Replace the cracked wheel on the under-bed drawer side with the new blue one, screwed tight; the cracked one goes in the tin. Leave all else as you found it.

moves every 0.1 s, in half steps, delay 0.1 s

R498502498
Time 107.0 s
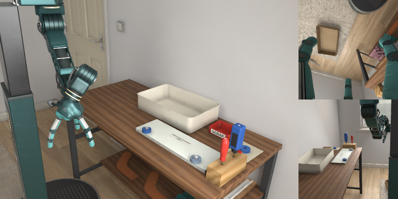C524 R431632468500600499584500555148t500416653i573542653m427542653e409604525

R500498498
R502484498e528480517
R500468498e528464517
R500456498e528454517
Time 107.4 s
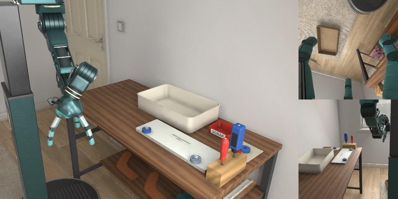C524 R431629469500600499584500555148t500416653i573542653m427542653e409603525

R498456498e527456515
R500462498e528458517
R499478496e526468519
Re526484519
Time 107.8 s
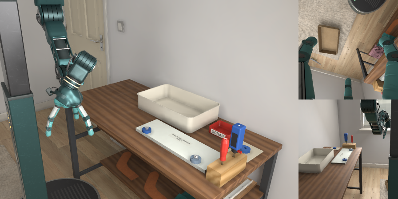C524 R431620469500600499584500555148t500416653i573542653m427542653e409593525

R497504496
hold
hold
hold
R498502498500478500500t500505500i496498500m504498500
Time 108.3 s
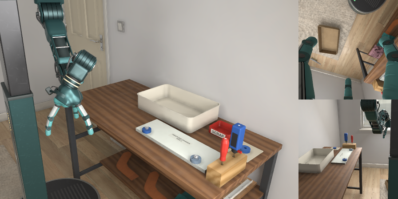C524 R431620468500600499584500555148t500416653i573542653m427542653e409592525

R505502505500456500500t500510500i491495500m509495500
R536500536500448500500t500511500i490494500m510494500
R573498569500450500500t500509500i491495500m509495500
R593498587500450500500t500507500i491495500m509495500
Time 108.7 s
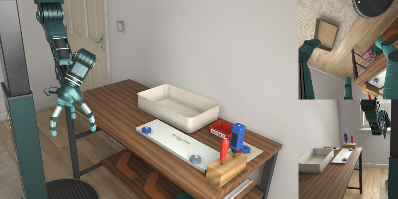C524 R434619471500600499567500574133t500425653i565537653m435537653e409595529

R596498591502450500500t500505500i491495500m509495500
R590498592502452500500t500505500i491495500m509495500
R584498593502452500500t500506500i491495500m509495500
R581498596502450500500t500508500i490495500m510495500
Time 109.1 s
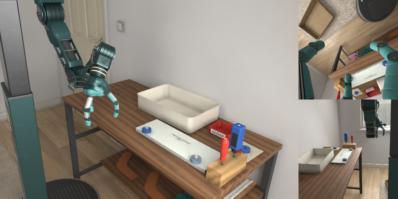C524 R454618491500600499536501593111t500433653i554531653m446531653e416600541

R581496596502450500500t500508500i490494500m510494500
R577496599502452500500t500508500i490494500m510494500
R575498601502452500500t500508500i490494500m510494500
R572498604502452500500t500508500i496497500m504497500
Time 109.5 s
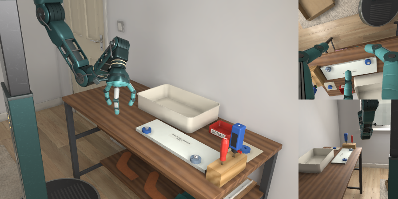C524 R472617512500600499500501600087t500442653i543525653m457525653e423602553

R570496606502452498500t500508500i495497500m505497500
R566496605502452498500t500511500
R564496607502452500500t500503499i495497499m505497499
R561496610502452500500t500513497i481489494m519489494
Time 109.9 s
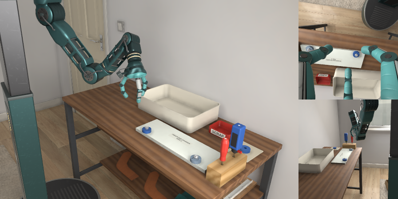C524 R488616535500600499464501593070t500453653i536521653m464521653e428602564

R557496611502452500500t500504500i499500500m501500500
R553496610502452500500t500509499i493496498m507496498
R547496601502458500500t500499501i509505502m491505502
R527498562502474500500
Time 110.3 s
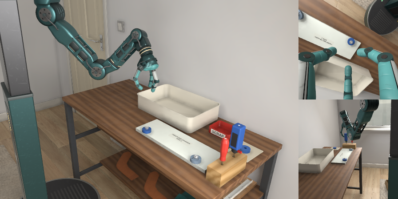C524 R501615560499600499434500575052t500462652i528516651m472516651e433599575

Rt500497501
R497500495
hold
R497500495502500498500
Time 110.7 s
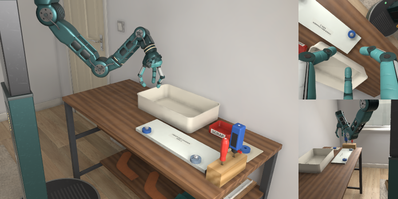C524 R505615568499600499425500566062t500460652i534520652m466520652e435598578

hold
R497500495 B500500499
B499500493
B497500483
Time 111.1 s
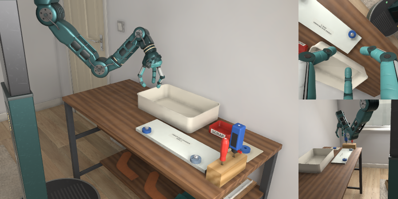C524 R505615568500600500425500566062t500460653i534520652m466520652e435599578

B495500472
R496500491502502500500 B494500461
B494500452
B494500443
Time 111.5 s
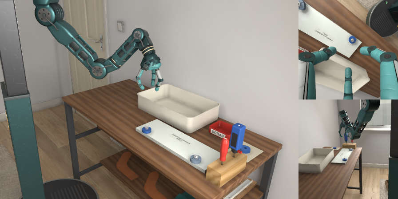C524 R503615556500600500430500572062t500460653i534520652m466520652e433598571

R497500497 B493501436
B491501431
B490501426
B489501422
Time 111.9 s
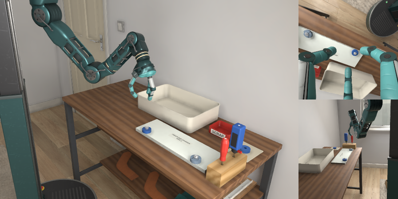C524 R495615529500600500444500583062t500460653i534520652m466520652e429598556

R493500495 B489501420
R493500497 B488501418
B488501417
B487501418
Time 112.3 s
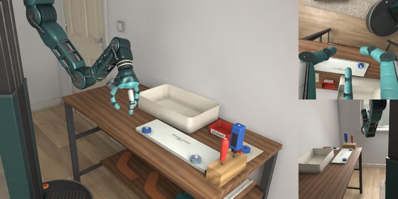C524 R476615496500600500466500594062t500460653i534520652m466520652e419598538

B487500416
B486500416
B488500422
R520526470 B490500429
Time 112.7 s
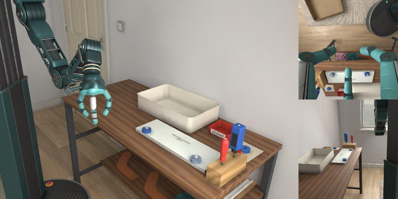C524 R448612472502600499489501599062t500460653i534520652m466520652e406597522

B492500436
B493500443
R483494502 B493500451
B494499460
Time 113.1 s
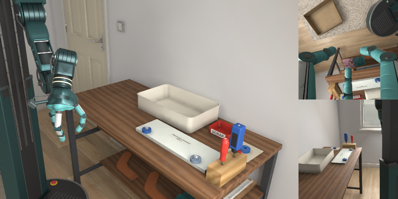C524 R428615451500600500508500600062t500460653i534520652m466520652e391596510

B495499470
R492510482 B497499479
B499499489
R488504491 B501499497
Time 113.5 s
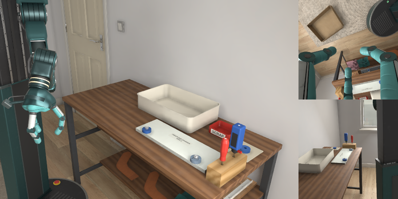C524 R414614446500600499518501598062t500460653i534520652m466520652e381596505

B507499502
B516499503
B525499505
B533500508
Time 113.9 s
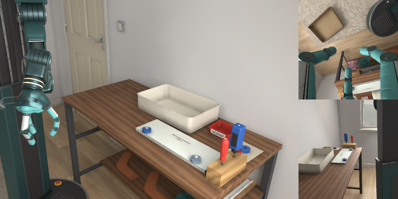C524 R411614443502600499519500598062t500460653i534520652m466520652e383596503

B540500510
B548500509
B554500509
B560501510
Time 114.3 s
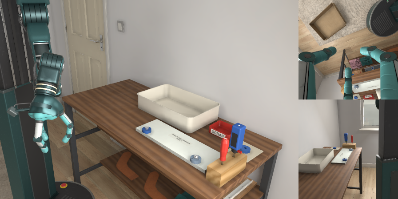C524 R426615434502600500519499598062t500460653i534520652m466520652e401596498

B563501510
B567501509
B570501508
R491508467 B571502508
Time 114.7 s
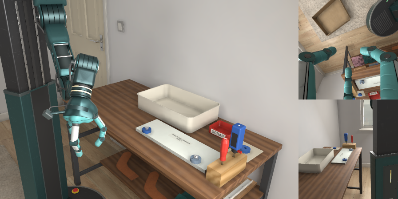C524 R456614429501600499517501599062t500460653i534520652m466520652e429595486

B572502506
B571501503
R494514467504498501500 B569501502
B567501503
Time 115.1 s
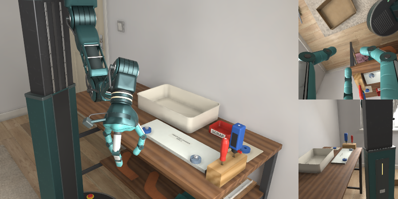C524 R484614414502600499516500599062t500460653i534520652m466520652e455593471

B563501504
B558501502
R489480543 B552501502
R475468550 B545501501
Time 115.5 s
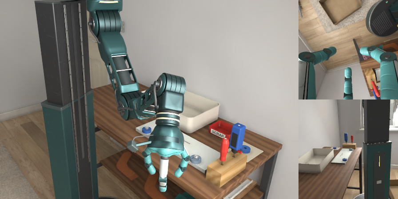C524 R515619398499600503513497599062t500460653i534520652m466520652e482596465

B538501501
B529501501
B522501500
B514501499
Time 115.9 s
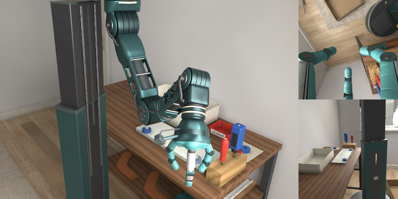C524 R529614400500600500512500599062t500460653i534520652m466520652e498599462

hold
B501501504
B500501515
B500501529
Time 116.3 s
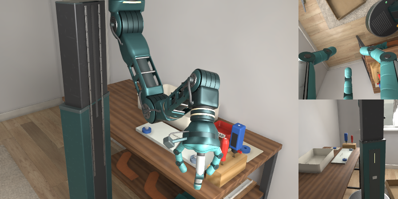C524 R534615397499600500512500599062t500460653i534520652m466520652e501597458

B499501540
R500496518 B499501549
B499501558
B498501565
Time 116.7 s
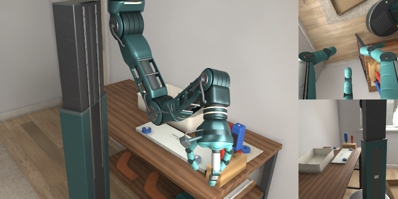C524 R545616404500600501502499600062t500460653i534520652m466520652e507598465

B498501570
B498501576
B498501579
R500504494 B498501580
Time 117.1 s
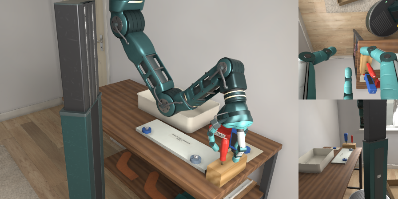C524 R565614428500600500481500598062t500460653i534520652m466520652e516598478

B498502580
B498502579
B497502575
B497501570
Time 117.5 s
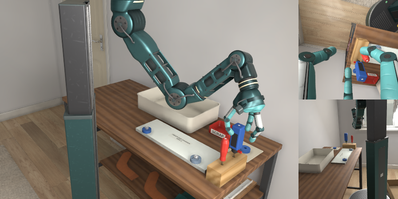C524 R584615456500600500459499591062t500460653i534520652m466520652e523598494

B496501564
B497501558
R496502491 B498501549
B499501539
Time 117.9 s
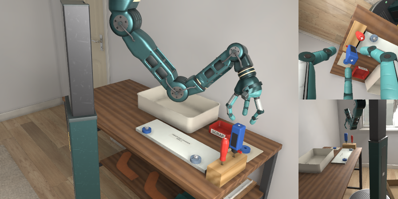C524 R591615483500600500442500581062t500460653i534520652m466520652e526598508

B499501527
R497500497 B499501516
R495500493
hold
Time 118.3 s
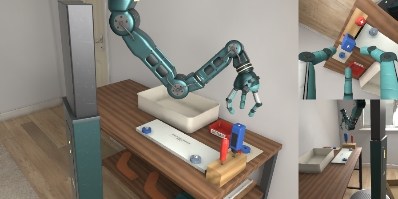C524 R594615496500600500435500576062t500460653i534520652m466520652e526598515

hold
hold
hold
hold
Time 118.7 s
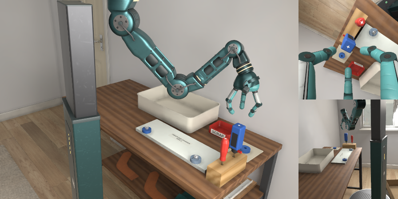C524 R594615495500600500435500576062t500460653i534520652m466520652e526598515

hold
hold
R495516498500520500500 B500500500
R497530497500540500500
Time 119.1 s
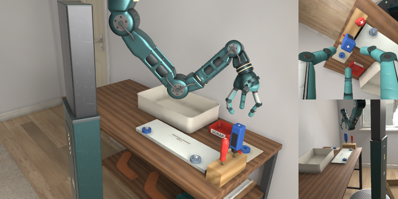C524 R594615495500600500435500576062t500460653i534520652m466520652e526598515

R496538495500548500500
R496536495500548500500
R496540495500546500500
R496544495500542500500
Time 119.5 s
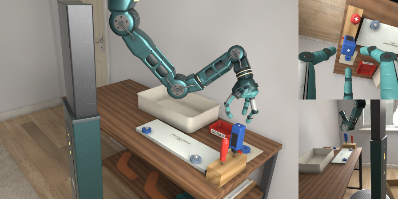C524 R594622495500600500462500593062t500460653i534520652m466520652e526599516

R496558495500526500500
R497570497499510498500
R495566498
R495554498
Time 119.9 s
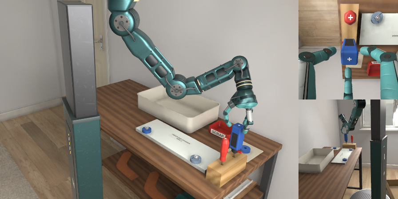C524 R594634494500600500481500598062t500460653i534520652m466520652e524600517

R495540498
R495530498
R497516499
hold
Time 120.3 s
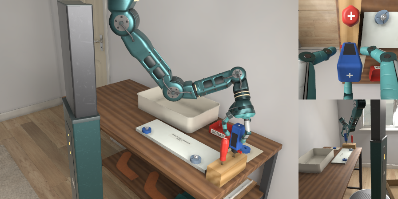C524 R594644494500600500481500598062t500460653i534520652m466520652e521603518

hold
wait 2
R497496497
R494496496
hold
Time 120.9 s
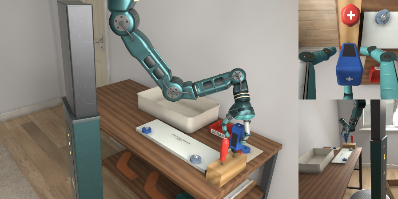C524 R594645494500600500481500598062t500460653i534520652m466520652e521603518

hold
hold
Rt500505500i496498500m504498500
hold
Rt500505500
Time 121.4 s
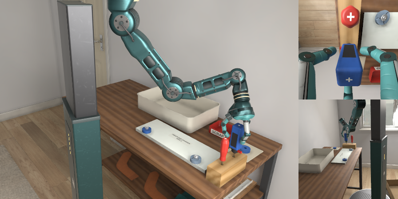C524 R594645494500600500481500598061t500461653i534519652m466519652e521603518

Rt500505500i496498500m504498500
Rt500505500
Rt500505500i496498500m503498500
Rt500505500i501501500m504498500
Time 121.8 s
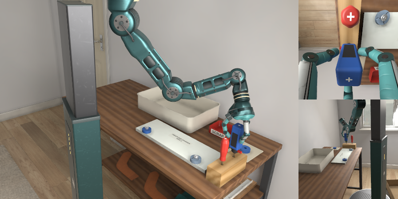C524 R594645494500600500481500598050t500468652i530517652m471517652e521603518

Rt500500499
Rt500499500m503498501
Rt500507498i491495498m506496498
Rt500520493i476486491m520488490
Rt500530486i465480480m532481479
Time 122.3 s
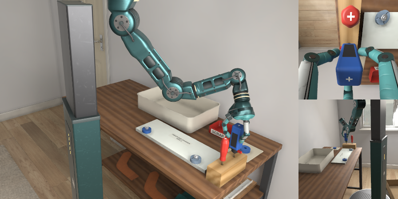C524 R594645494500600500481500598044t500471652i529517652m475514652e521603518

R497486497t500531484i463479477m534480477
R497468497
R497448497
R495434498500500500500m532482479
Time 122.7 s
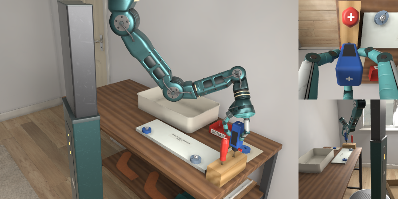C524 R594641494500600500481500598041t500473652i528516652m477513651e521603518

R497428499
R497428499
R496444506491492499500
R496472520472480499500
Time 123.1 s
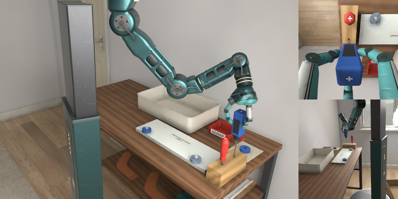C524 R594627494500600499480501598041t500473652i528516652m477513651e525599517

R497492547463466498500
R495492578471454495500
R495486601485448493500
R497482615495446493500
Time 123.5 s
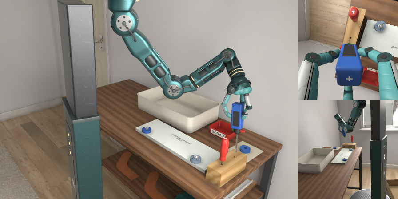C524 R594624506506597478455522587041t500473652i528516652m477513651e521604527

R495480620504444494500
R491478622510446492500
R482478620512446492500
R472480620511446494500
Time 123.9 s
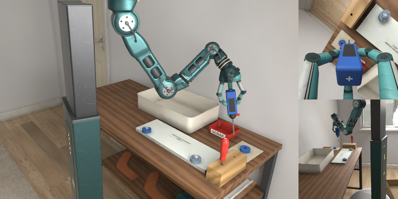C524 R594620532519597486426524562041t500473652i528516652m477513651e514608536

R458480618509446495500
R444482614507448495500
R433482608505448496500
R423484603502448499500
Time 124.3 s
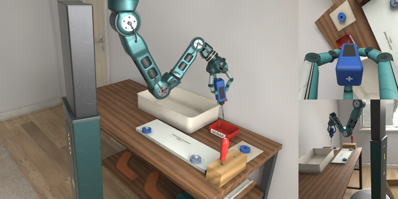C524 R585616558525597500408524530041t500473652i528516652m477513651e507611541

R414486595501450502500
R409488591501452502500
R403488586501454504500
R398490580499456504500
